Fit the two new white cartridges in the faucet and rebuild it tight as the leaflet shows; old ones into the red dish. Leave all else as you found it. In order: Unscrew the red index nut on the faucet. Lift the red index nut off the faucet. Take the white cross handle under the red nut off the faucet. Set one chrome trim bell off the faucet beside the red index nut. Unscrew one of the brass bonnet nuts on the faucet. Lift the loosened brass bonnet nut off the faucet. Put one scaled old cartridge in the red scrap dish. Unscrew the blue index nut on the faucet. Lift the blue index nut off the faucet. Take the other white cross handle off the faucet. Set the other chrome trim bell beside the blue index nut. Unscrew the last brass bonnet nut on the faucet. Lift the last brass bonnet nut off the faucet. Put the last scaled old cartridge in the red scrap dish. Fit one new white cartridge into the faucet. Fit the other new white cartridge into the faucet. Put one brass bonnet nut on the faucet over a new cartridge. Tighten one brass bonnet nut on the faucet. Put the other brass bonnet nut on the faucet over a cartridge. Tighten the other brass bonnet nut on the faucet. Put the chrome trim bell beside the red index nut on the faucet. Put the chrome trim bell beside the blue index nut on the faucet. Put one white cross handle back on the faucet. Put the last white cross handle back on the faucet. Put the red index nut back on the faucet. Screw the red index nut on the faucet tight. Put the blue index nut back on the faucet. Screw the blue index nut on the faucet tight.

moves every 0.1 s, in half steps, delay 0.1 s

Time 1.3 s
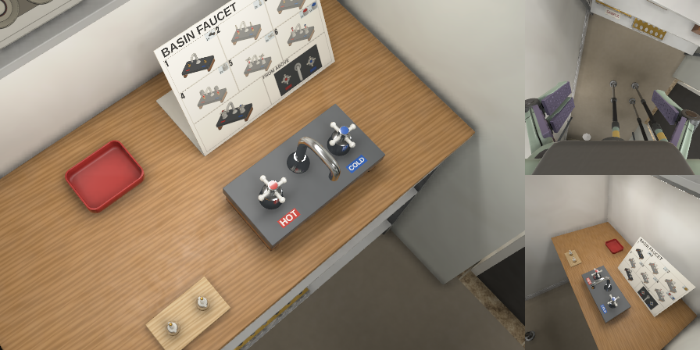C567 R529799240500600500551500586120e573762165

hold
B503501498
B510502494
B521504488
B533505482
B543507477
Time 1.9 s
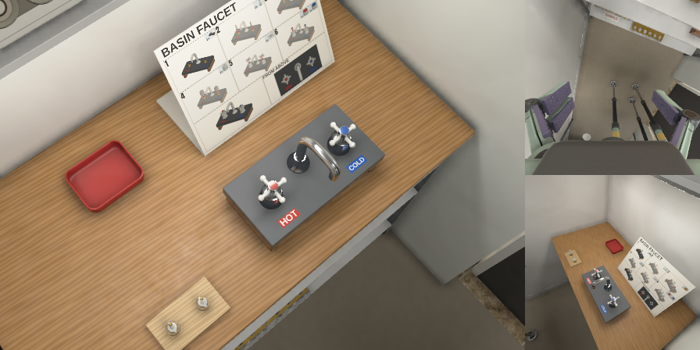C567 R523799246500600500553500585120e565762170

B552508472
B559509468
B565509464
B569510462
B570510461
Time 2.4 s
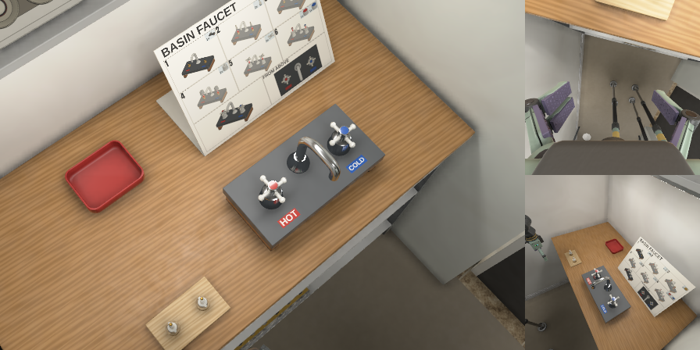C567 R501799275500600500563500578120e533762194

B571511460
B570510461
B567510463
B562509466
B554508470
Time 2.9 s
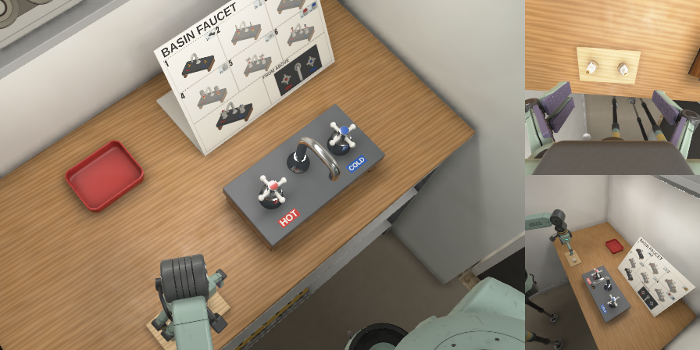C567 R479799311500600500573500569120e501762227

B545507475
B536506480
B526505486
B514503492
hold
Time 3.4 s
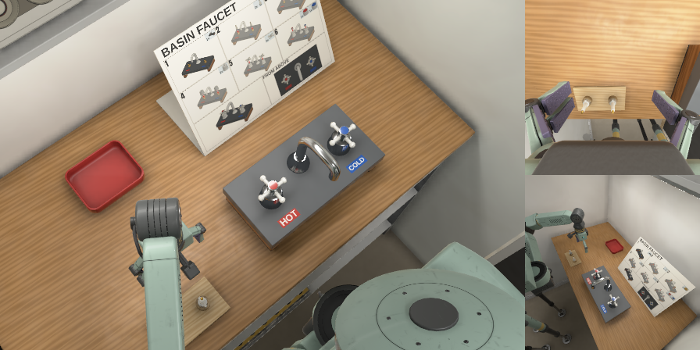C567 R470799330500600500577500564120e487762244

hold
hold
hold
hold
hold
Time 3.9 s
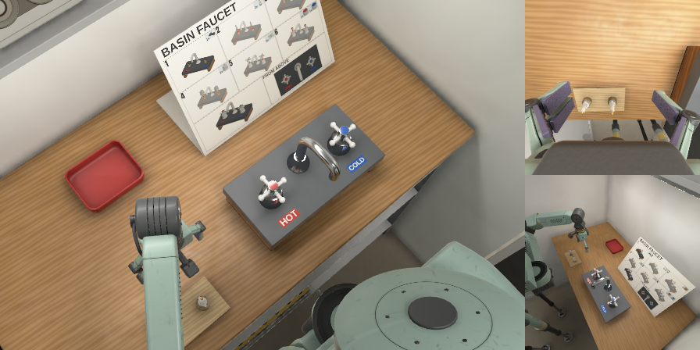C567 R471799329500600500577500564120e487762244

R517490514500516500460
R536480530500534500460
R559470548500544500460
R573462559500544500460
R583456565500544500460e459490578
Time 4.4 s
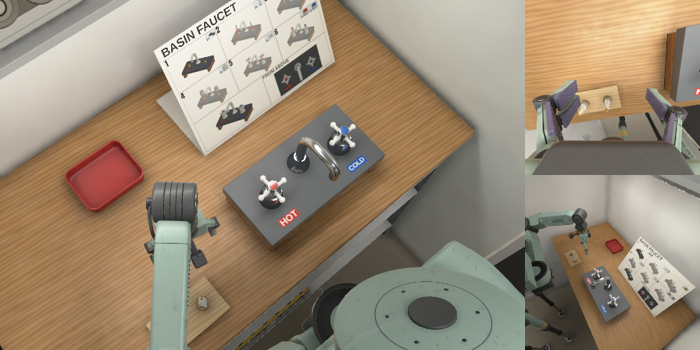C567 R481793338500600500591500541096e482760252

R584456567500542500460e459490587
R584458567499542498460e469480591
R582458568499542498460e484466589
R585458569501544497464e488468598
R584464567502544499500e479488613
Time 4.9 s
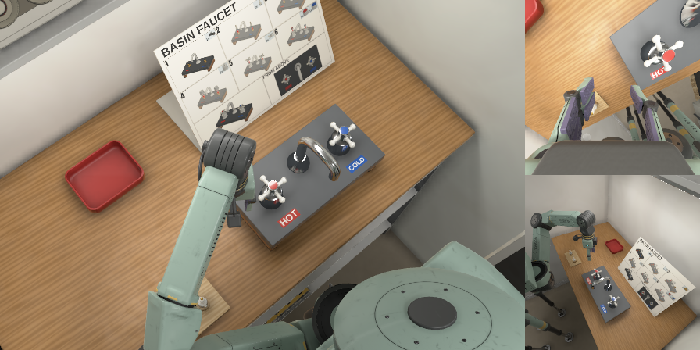C567 R503782355500600500600500504050e476754275

R584472567502544499500e484496618
R581484566500542500500e495490608
R559506548500536500500e499496575
R535524528502532499500e494512545
R511522510501518497500
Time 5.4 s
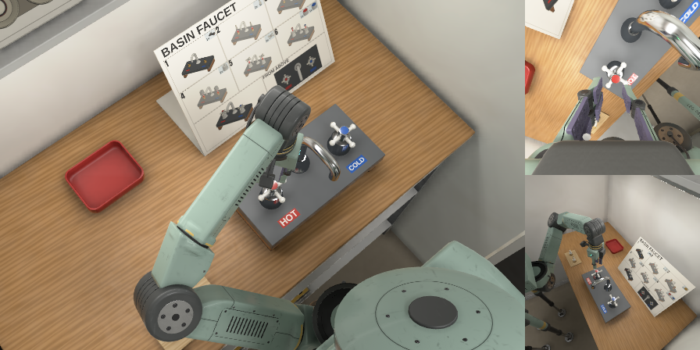C567 R520780368499600500595501469033e474753298

hold
R500500500
R500500500
hold
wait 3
R501514497
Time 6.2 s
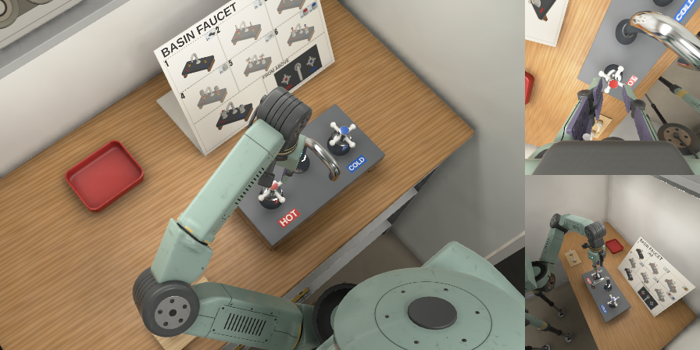C567 R521781368500600500594500467033e474754299

R500530496
R501544493
R501546493
R502542495
R499532498
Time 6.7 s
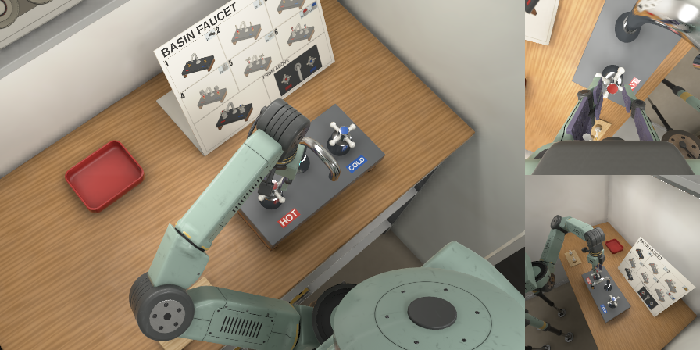C567 R521791367500600500594500467033e471759298

R500518500e497504495
R500506500
hold
hold
hold
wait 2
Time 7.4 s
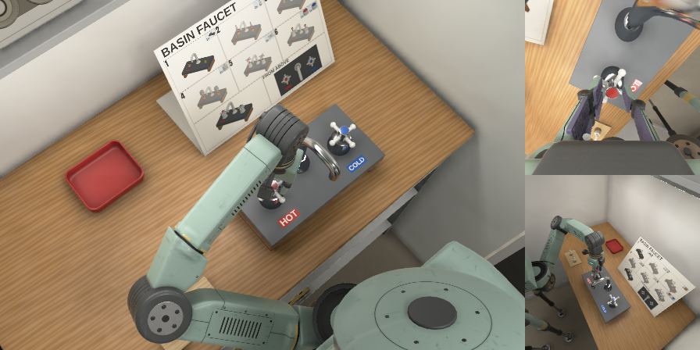C567 R521794367500600500594500467033e471760297

R500500500500500500478
R500500500500496500500
R500500500500484500500
R500500500500466500500
R500500500500436500500e507484490
R500500500500408500500
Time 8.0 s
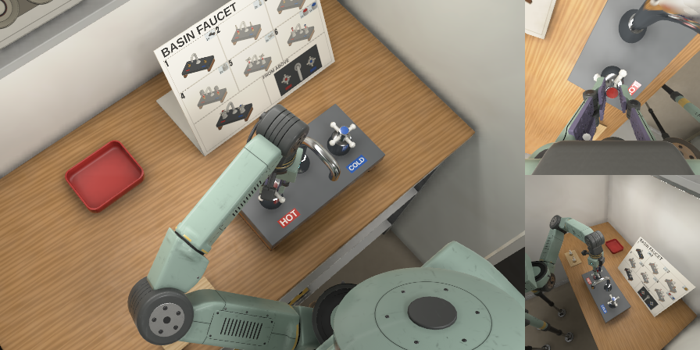C567 R521794367500600500599500483021e472757295

R500500500500392500500e511478486
R500500500500388500500e507488492
R500500500500392500500e498506505
R500500500500390500500e501500502
R500500500498390501500e504494498
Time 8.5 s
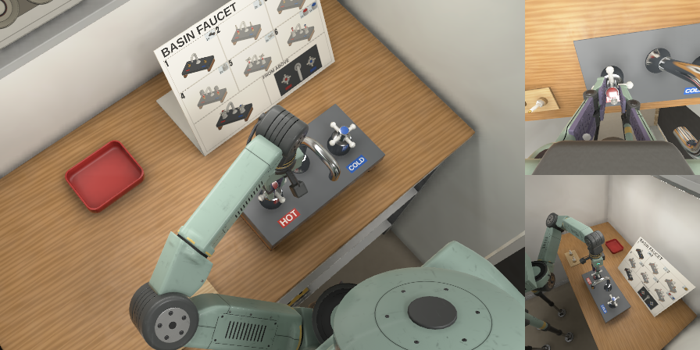C567 R521794367500600500572500569021e473755293

R500500500498388501500e502496499
R500500500500388500500e498504505
R500500500500388500500e497504503
R500500500500390500500e502496499
R500500500500390500500e502498499
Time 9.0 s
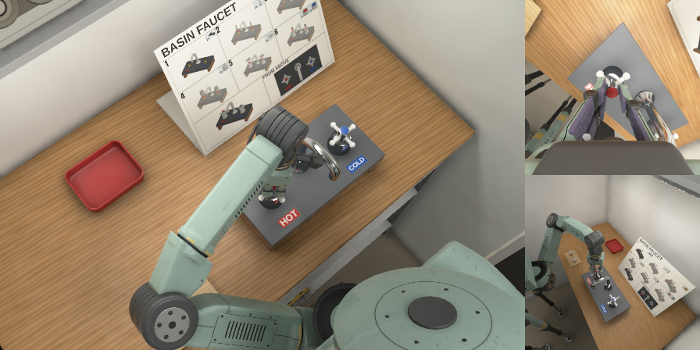C567 R521793367500600500482500598021e473754293

R500500500500390500500e501500502
R501500502500390500500e499502503
R501500502500388500500e501498502
R501500502500388500500e497504503
R501500502500390500500e500500500
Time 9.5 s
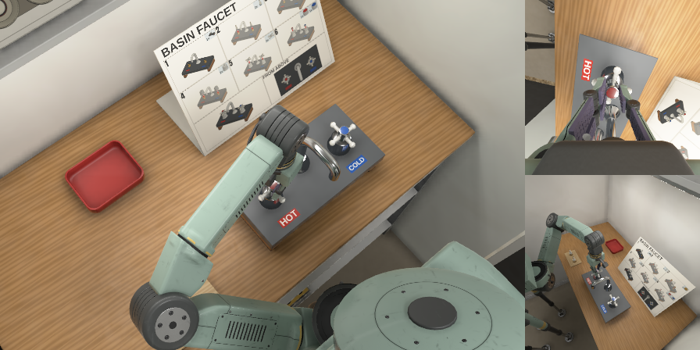C567 R521793367500600500408500539021e473754293

R501500502500390500500e503494497
R501500502500390500500e501498497
R499500503500390500500e497504503
R499500503500388500500e497504503
R499500503502388499500e501498497
